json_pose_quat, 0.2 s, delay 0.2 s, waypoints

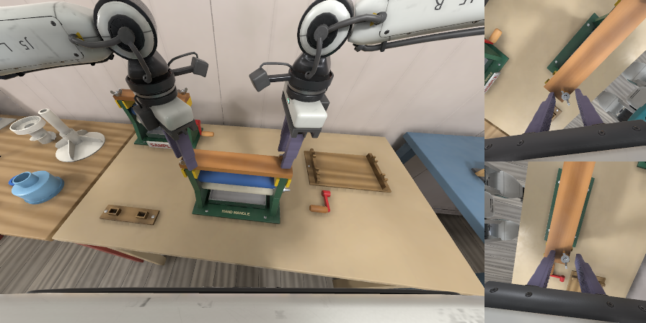R 420 -108 238, 0 0 -100, 100 -1 0, 46. L 409 144 238, 0 0 -100, -71 -70 0, 46. Base. Camera 146 0 548, 63 0 -77, 0 -100 0
{"right": {"position": [0.420, -0.108, 0.238], "rotation": [0.001, -0.712, -0.702, -0.001], "gripper": 0.046}, "left": {"position": [0.409, 0.144, 0.238], "rotation": [0.000, 0.922, -0.386, 0.002], "gripper": 0.046}, "base": [0.000, 0.000, 0.000]}

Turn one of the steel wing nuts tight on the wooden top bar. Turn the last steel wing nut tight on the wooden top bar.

{"right": {"rotation": [0.001, -0.336, -0.942, 0.000]}, "left": {"rotation": [-0.002, 0.999, 0.053, 0.002]}, "base": [-0.001, 0.000, 0.000]}
